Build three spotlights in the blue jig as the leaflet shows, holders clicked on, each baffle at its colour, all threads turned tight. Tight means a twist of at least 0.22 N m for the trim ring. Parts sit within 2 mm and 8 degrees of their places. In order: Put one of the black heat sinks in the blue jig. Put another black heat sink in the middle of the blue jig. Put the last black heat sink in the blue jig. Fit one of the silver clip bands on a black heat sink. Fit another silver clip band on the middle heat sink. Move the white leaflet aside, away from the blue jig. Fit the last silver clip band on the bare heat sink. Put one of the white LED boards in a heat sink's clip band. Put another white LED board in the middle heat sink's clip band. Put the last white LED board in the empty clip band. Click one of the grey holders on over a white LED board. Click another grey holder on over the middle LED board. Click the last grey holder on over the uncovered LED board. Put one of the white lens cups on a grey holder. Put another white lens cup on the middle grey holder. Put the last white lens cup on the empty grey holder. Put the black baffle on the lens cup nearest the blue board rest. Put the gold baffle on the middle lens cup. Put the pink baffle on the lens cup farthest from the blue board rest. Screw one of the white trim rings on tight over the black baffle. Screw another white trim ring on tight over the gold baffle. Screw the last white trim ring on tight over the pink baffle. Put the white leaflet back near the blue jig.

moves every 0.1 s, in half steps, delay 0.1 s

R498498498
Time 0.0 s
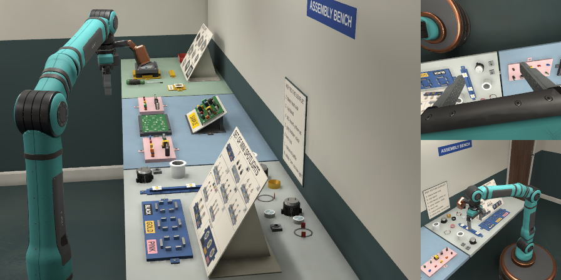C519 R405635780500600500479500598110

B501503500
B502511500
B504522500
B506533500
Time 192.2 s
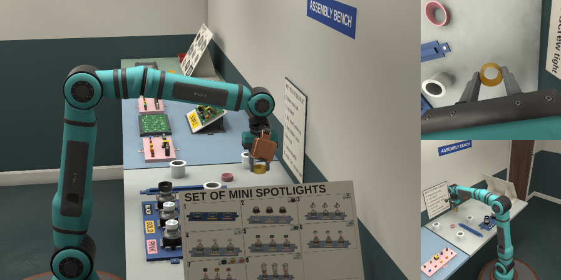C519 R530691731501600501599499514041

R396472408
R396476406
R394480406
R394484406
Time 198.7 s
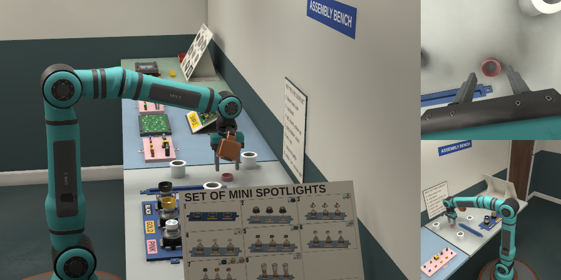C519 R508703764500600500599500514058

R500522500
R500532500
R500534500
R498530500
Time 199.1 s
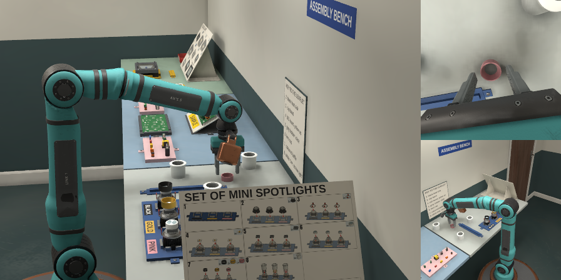C519 R508707764500600500599500514058

R498522500
R498512500
hold
hold
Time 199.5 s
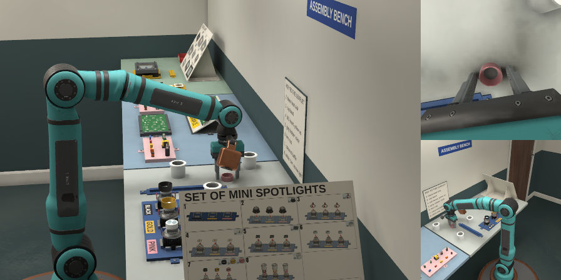C519 R508711764500600500599500514058

R498498500500500500475
hold
hold
hold
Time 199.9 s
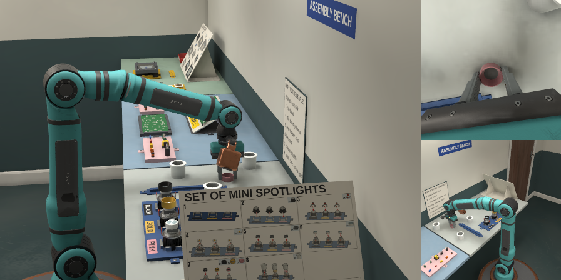C519 R508711764500600500599500514042

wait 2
R498480498
R497460494
R491434477
R482418453
R472418423
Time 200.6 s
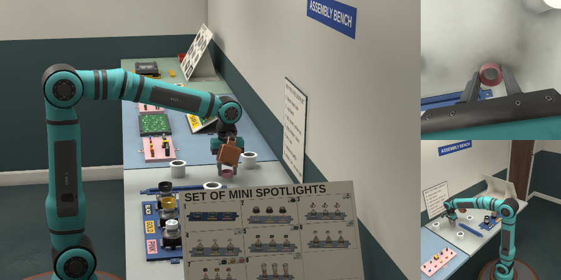C519 R508704762500600500599500514042

R465428402
R461446388500500500500
R458458383
R457468379
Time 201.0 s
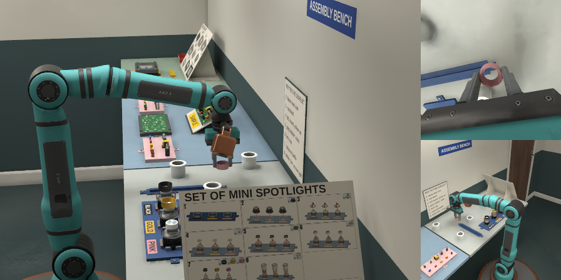C519 R502692745500600501599500514042

R457474377
R457478375
R456480374
R456484374
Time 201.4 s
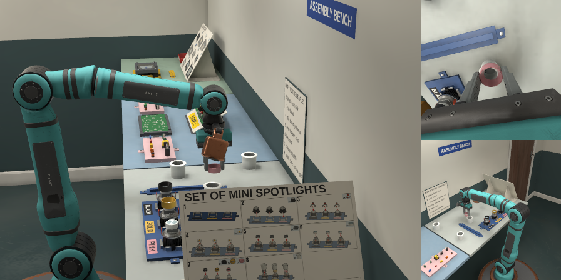C519 R495688724500600501599500514042

R456486374
R456486374
R456488374
R456490374
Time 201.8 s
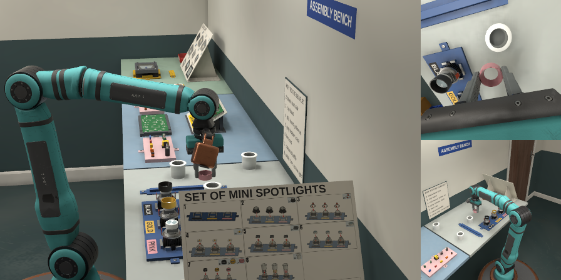C519 R488686702500600501599500514042

R456490374
R456492372
R456492372
R456496372
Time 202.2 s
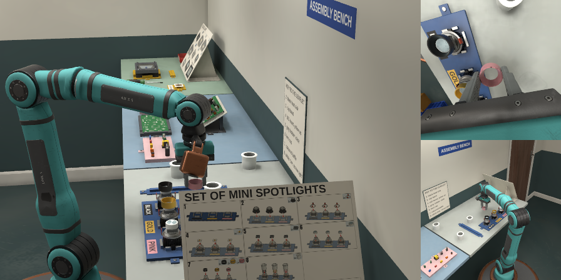C519 R481684684500600501599500514042

R456498374
R454500374
R455504376
R458510385
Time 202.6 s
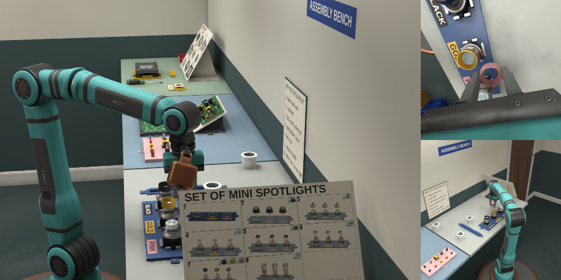C519 R474684662500600501599499514042

R464516398
R472522425
R483526451
R491518477
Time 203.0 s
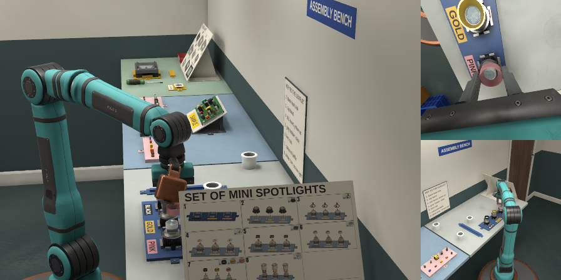C519 R468686644500600501599500514042

hold
hold
hold
R498504502
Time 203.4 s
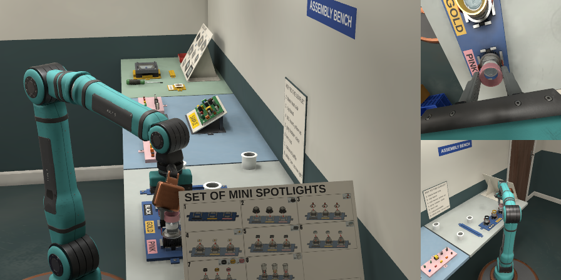C519 R467689641500600500599500514042

R496508501
R496510501
R498510502
R498510502
